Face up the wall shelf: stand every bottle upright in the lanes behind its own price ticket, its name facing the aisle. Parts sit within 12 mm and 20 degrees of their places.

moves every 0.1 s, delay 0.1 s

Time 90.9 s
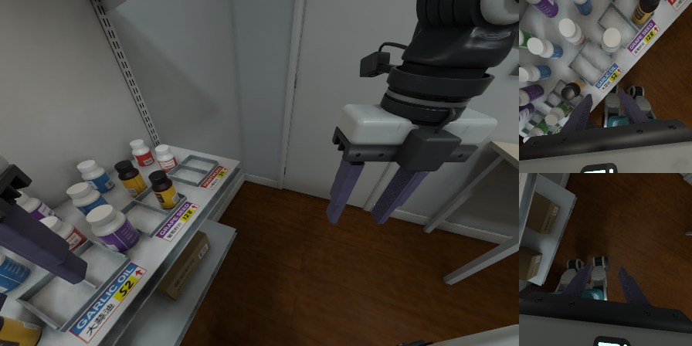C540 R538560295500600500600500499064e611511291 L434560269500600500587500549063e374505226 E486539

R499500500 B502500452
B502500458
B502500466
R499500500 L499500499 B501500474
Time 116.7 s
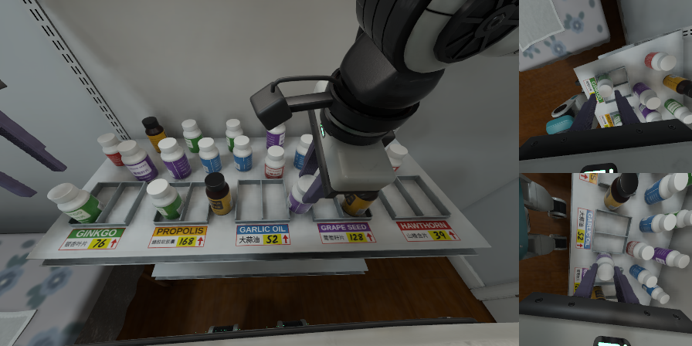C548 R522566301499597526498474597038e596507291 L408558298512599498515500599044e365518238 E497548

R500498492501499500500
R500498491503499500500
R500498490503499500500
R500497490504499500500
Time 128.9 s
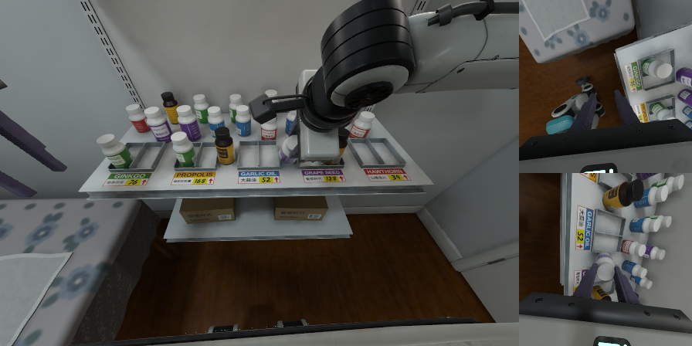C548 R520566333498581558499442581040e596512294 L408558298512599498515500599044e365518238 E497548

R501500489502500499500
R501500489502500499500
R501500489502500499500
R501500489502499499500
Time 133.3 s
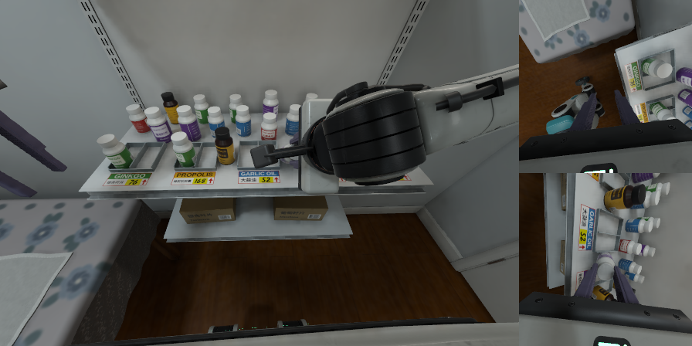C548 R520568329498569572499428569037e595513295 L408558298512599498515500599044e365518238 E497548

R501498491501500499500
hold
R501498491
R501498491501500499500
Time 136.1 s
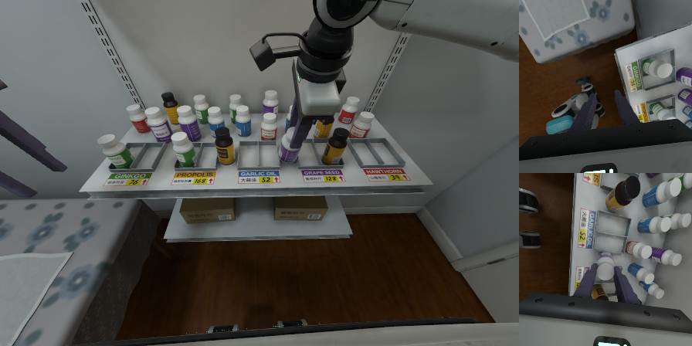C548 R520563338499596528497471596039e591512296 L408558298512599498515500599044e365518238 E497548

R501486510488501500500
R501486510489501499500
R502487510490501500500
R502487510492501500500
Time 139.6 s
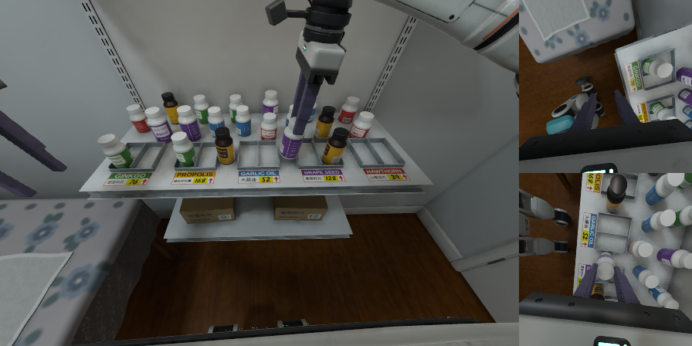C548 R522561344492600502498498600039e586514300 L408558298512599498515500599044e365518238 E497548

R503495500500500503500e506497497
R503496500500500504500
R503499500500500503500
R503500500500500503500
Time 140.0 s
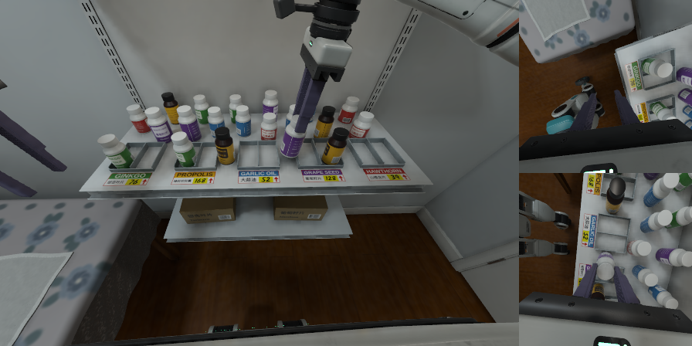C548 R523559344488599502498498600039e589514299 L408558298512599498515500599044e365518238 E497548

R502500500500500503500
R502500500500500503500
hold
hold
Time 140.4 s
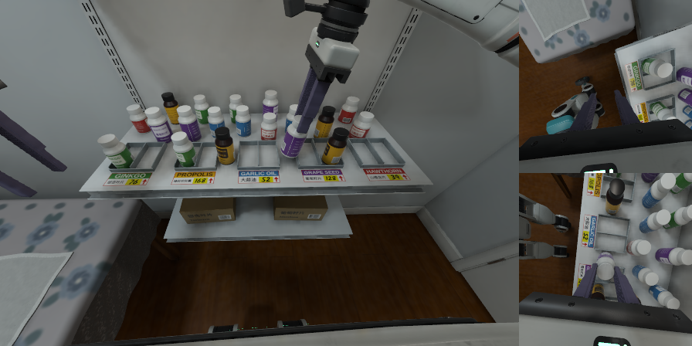C548 R524560344484599502499497600039e591515298 L408558298512599498515500599044e365518238 E497548

hold
hold
R501500500500500501500
hold
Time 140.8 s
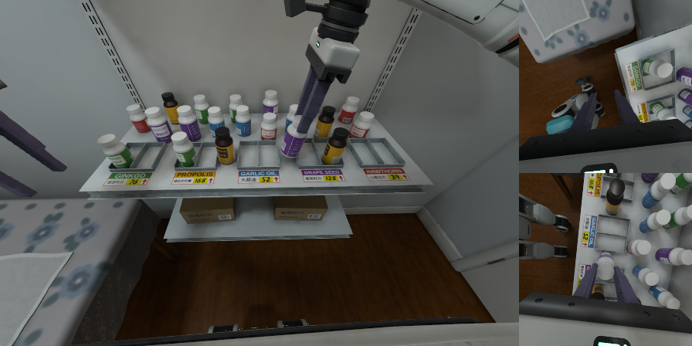C548 R524560344483599502498497600039e592516298 L408558298512599498515500599044e365518238 E497548

hold
R500499500
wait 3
R501500500500500501500
hold
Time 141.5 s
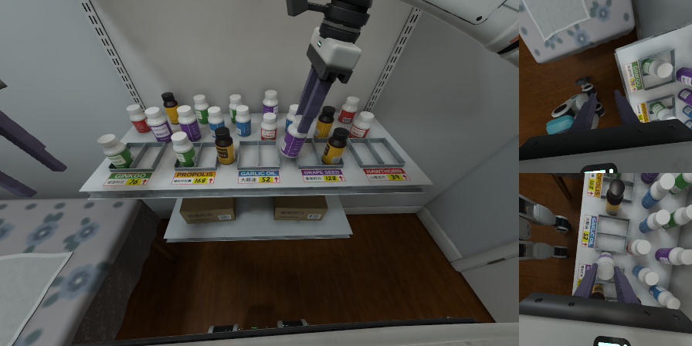C548 R524560344483598502498497600039e592516298 L408558298512599498515500599044e365518238 E497548

hold
hold
R501498500500500501500
R503497500500500503500
R504498500500500504500
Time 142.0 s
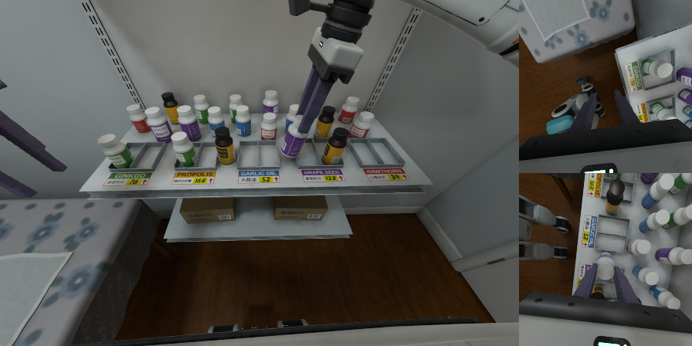C548 R525559344481598502498497600039e594516297 L408558298512599498515500599044e365518238 E497548

R503499500499500503500
R503499500499500503500
R503500500500500503500
R503500500500499504500
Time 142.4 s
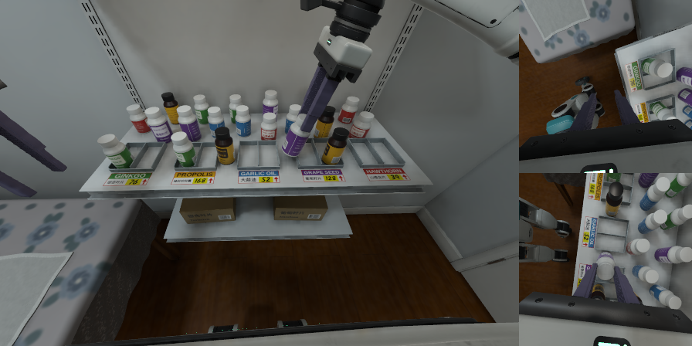C548 R526559344476597501499498600039e597518296 L408558298512599498515500599044e365518238 E497548

R503500500500500504500
hold
hold
hold
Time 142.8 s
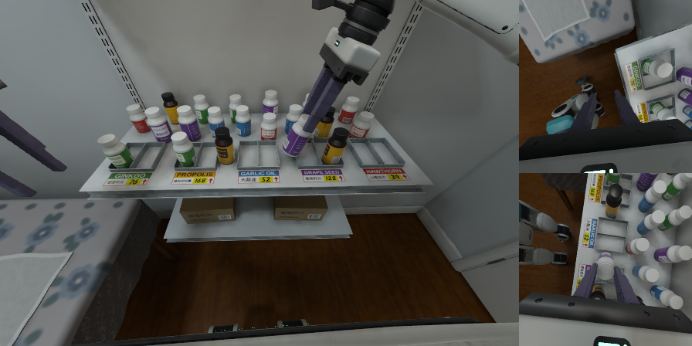C548 R527559344472596502499498600039e599519295 L408558298512599498515500599044e365518238 E497548

hold
R501500500500500501500
hold
hold
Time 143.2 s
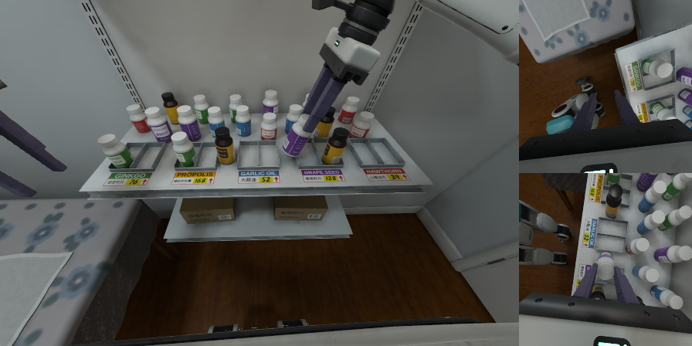C548 R527559344471596502499498600039e599519295 L408558298512599498515500599044e365518238 E497548

hold
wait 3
R500500500500500501500
hold
hold
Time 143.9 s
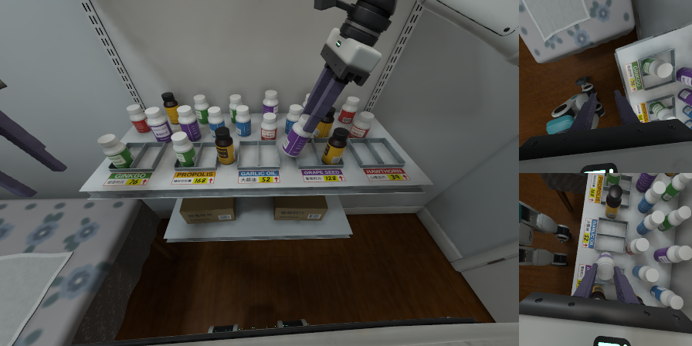C548 R527559344470596502499498600039e599520295 L408558298512599498515500599044e365518238 E497548

hold
R500499500499500497500
R501498500498500494500
R501498500499503492500
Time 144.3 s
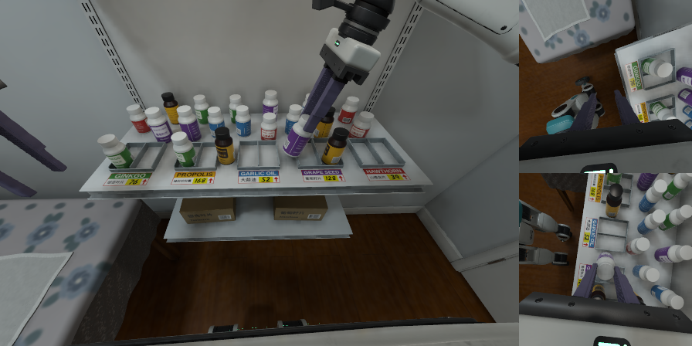C548 R528559344474597500499500600039e597518296 L408558298512599498515500599044e365518238 E497548

R501498500499508490500
R501498500499519489500
R501499500498530489500e485484502
R502500499497538491500
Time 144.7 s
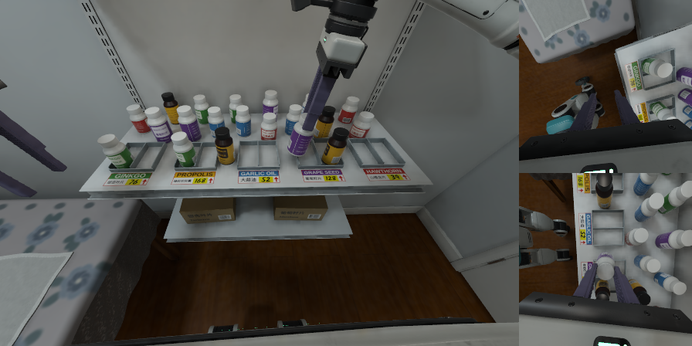C548 R528558344491600502526500596039e591513297 L408558298512599498515500599044e365518238 E497548

R503500498497542493500
R504500498497543495500
R505500498497544497500e496491498
R505500498498544500500
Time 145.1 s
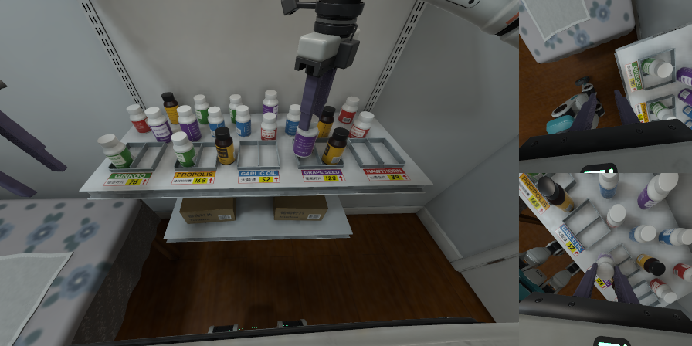C548 R530558343500600500580500561039e587509298 L408558298512599498515500599044e365518238 E497548

R505499498500544500500
R506499497500544500500
R505500498500544500500e506495495
R505500498500544500500e505494495
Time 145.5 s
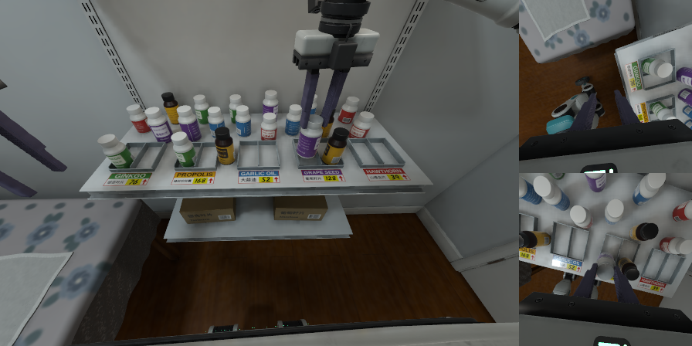C548 R532558342500600500600500506039e589508296 L408558298512599498515500599044e365518238 E497548

R504500498500544500500e503494496
R503500499500544500500e502494496
R502500499500544500500
R501500499500540501500
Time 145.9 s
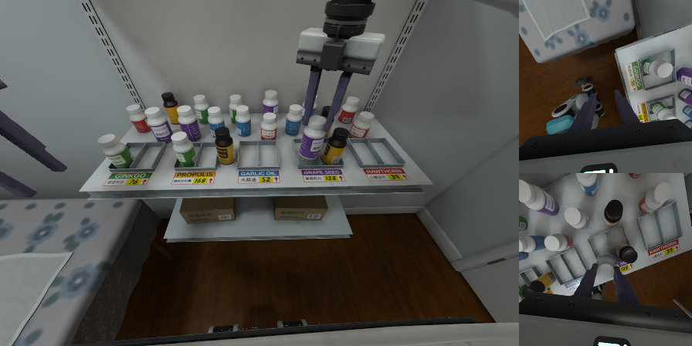C548 R533559342500600500577500436039e590505294 L408558298512599498515500599044e365518238 E497548

R501501500500535501500
R501503500500524500500
R500506500500512500500
R500511500500505500500
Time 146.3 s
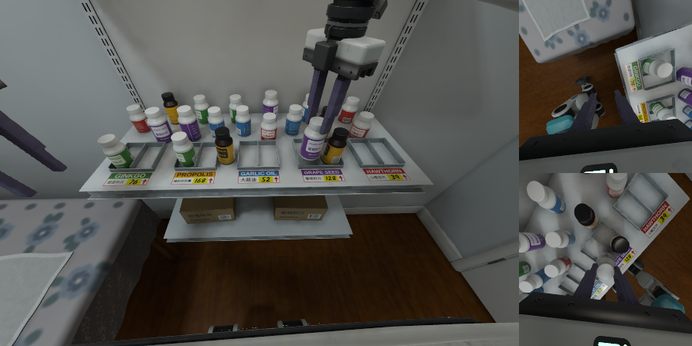C548 R534560342500600500549500413039e591504294 L408558298512599498515500599044e365518238 E497548

R500514500e502502500
R500513500
R500510500500500500510
R500506499500500500507
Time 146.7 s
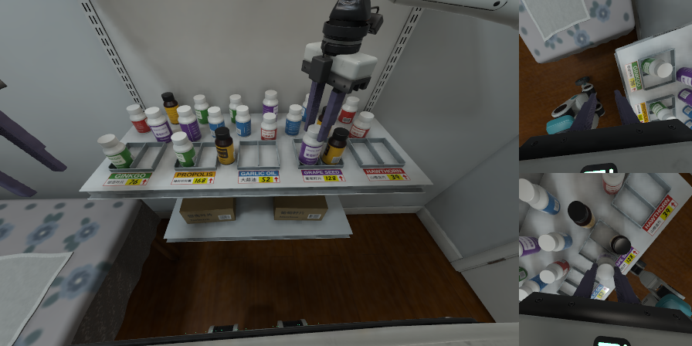C548 R534566342500600500547500412039e592506294 L408558298512599498515500599044e365518238 E497548

hold
R500500500
hold
hold
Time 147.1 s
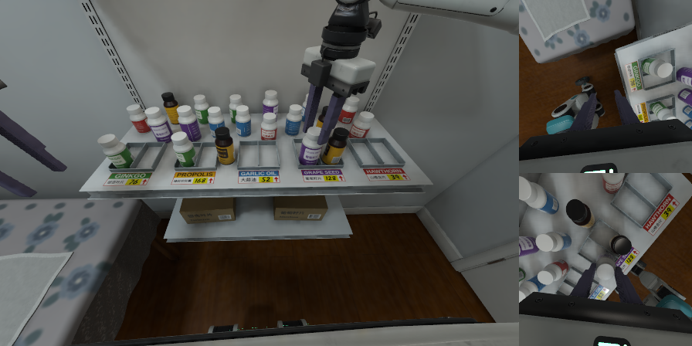C548 R534566341500600500547500412046e592506294 L408558298512599498515500599044e365518238 E497548

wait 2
R500496500
R500491500
R500486500
R500484500
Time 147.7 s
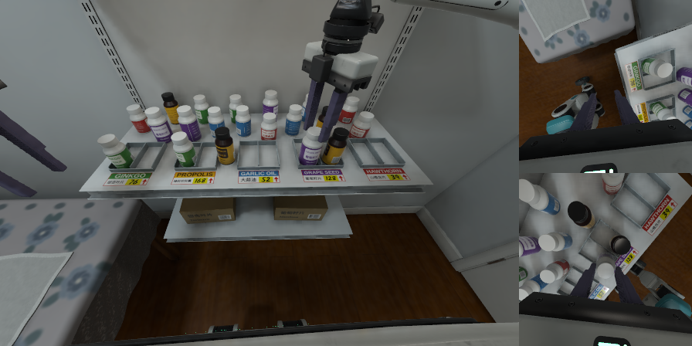C548 R534562341500600500547500412046e591505294 L408558298512599498515500599044e365518238 E497548

R500485500
R500488500
R500493500
R500497500
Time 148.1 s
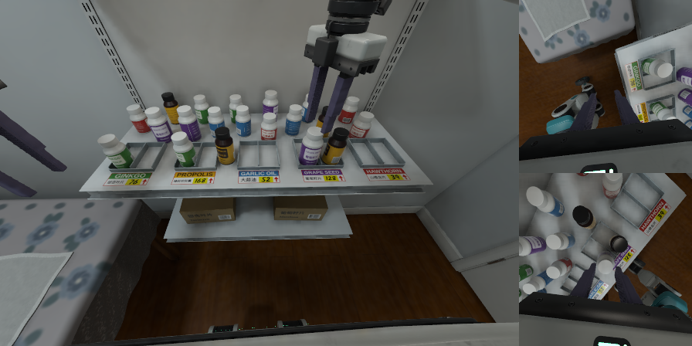C548 R534557342500600500547500412046e590503293 L408558298512599498515500599044e365518238 E497548

hold
hold
B501500500
B509500500
B522500500
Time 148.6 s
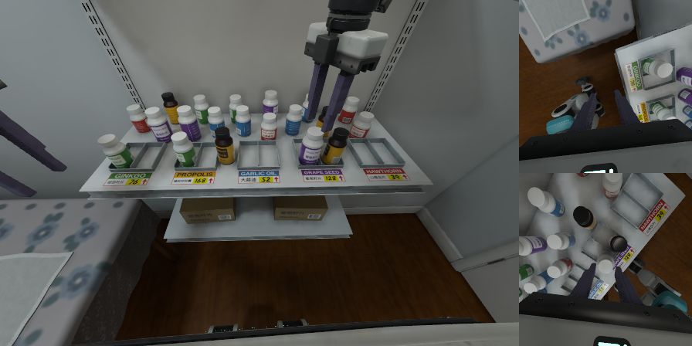C548 R534557342500600500547500412046e590503295 L408558298512599498515500599044e365518240 E497548

B537500500
B549500501
B554500501
B553500501
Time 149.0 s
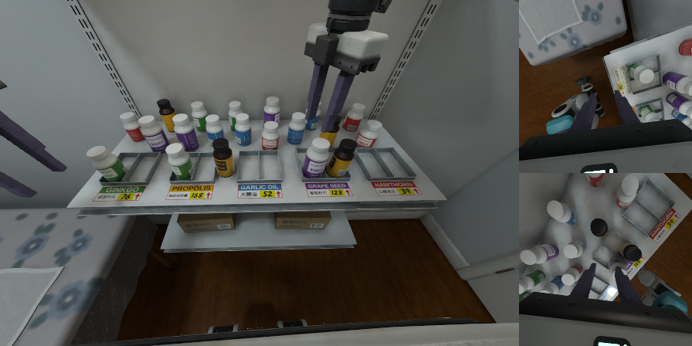C548 R534557342500600500547500412046e590503297 L408558298512599498515500599044e365518241 E497548

B547500500
B536500500
B521500500
hold
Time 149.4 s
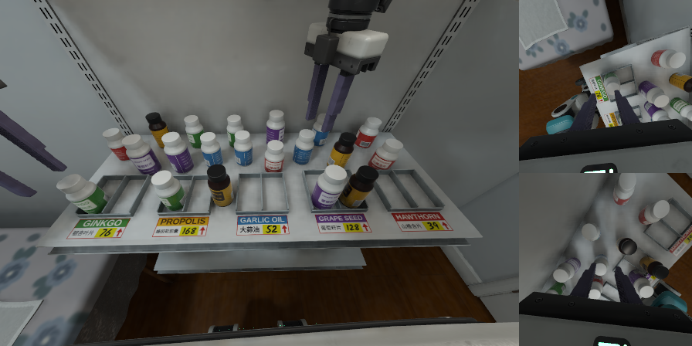C548 R534557341500600500547500412046e590503293 L408558298512599498515500599044e365518238 E497548

hold
R500499498
hold
hold
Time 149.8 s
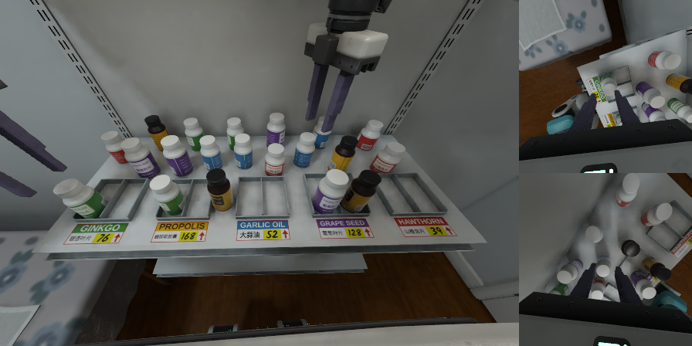C548 R534557341500600500547500412046e590503294 L408558298512599498515500599044e365518239 E497548

hold
hold
R499502500500500500511 L502502500500500500512
R497504499500501500500 L505503501
R493504497499502501500 L513502502500499501500
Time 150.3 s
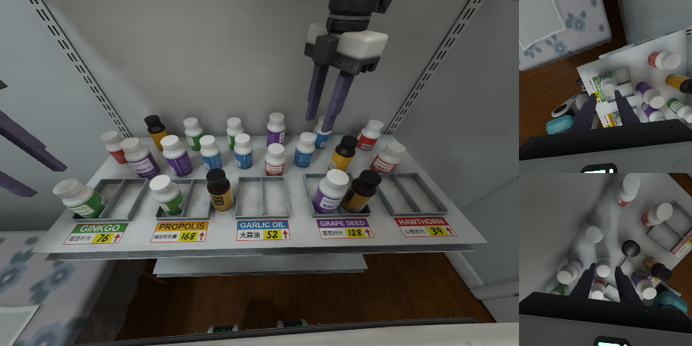C548 R533558341500600500547500412047e590503294 L408558298512599498515500599044e365518239 E497548

R488501495499504502500 L522500503500497502500
R481500492499506502500 L534500504500496503500
R475500489499508503500 L544500505501495503500
R470500488499510504500 L551500506501494503500e520473528
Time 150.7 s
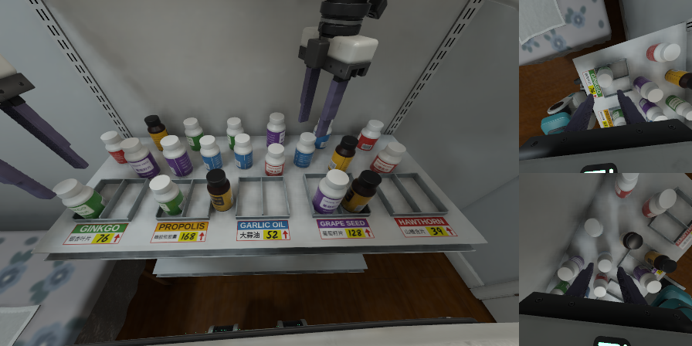C548 R527558339497600499540500408057e587503295 L420558300508600499511500599056e370512247 E497548

R469501487498510504500 L554500507500494503500e526469532
R471504488498509504500 L550500506500494504500e529472532
R475509490499509504500 L543502505500495503500e528478527
R481510492500507503500 L533506504501496502500
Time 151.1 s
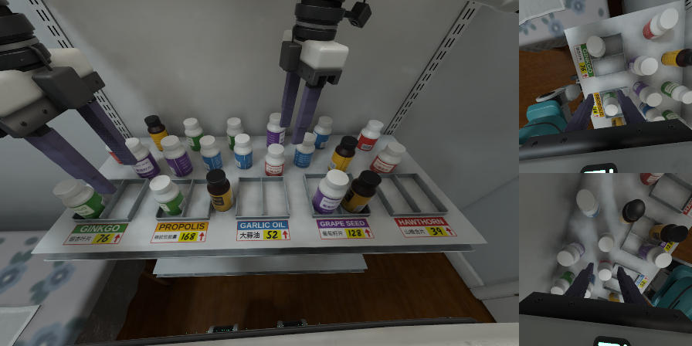C548 R514560333491600497526500403057e583503296 L442559302501600499502501600056e382499260 E497548

R487509495500505502500 L523508503501497501500
R493506497 L513507502
R497503499500501501500 L506503501
hold
